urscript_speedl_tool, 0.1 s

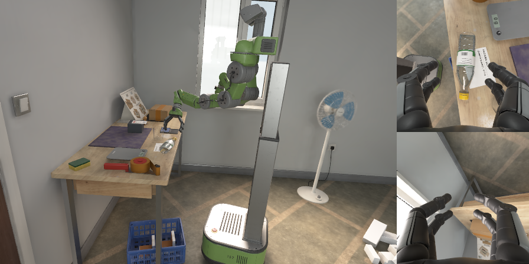R 191 412 2115, -16 87 47, -49 35 -80, 42, tips 19 -29 147, 18 29 147, -18 29 146, -18 -29 146. L -144 523 1546, -11 85 -52, -98 -1 20, 94, tips 18 55 147, 18 -55 147, -18 -55 147, -18 55 147. Base. Camera 657, 2 33 95, 100 -6 0

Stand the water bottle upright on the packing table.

speedl(in_tool([0.000, 0.000, 0.000, 0.00, 0.00, 0.00]), a=5) # right
rq_move(170) # right
set_thumb([0.000, 0.000, 0.000]) # right
set_index([0.000, 0.000, 0.000]) # right
set_middle([0.000, 0.000, 0.000]) # right
set_ring([0.000, 0.000, 0.000]) # right
speedl(in_tool([-0.002, 0.023, 0.108, -0.02, 0.01, 0.04]), a=5) # left
rq_move(72) # left
set_thumb([0.000, -0.031, 0.000]) # left
set_index([0.000, 0.032, 0.000]) # left
set_middle([0.000, 0.043, 0.000]) # left
set_ring([0.000, -0.043, 0.000]) # left
set_base([0.000, 0.000, 0.00])
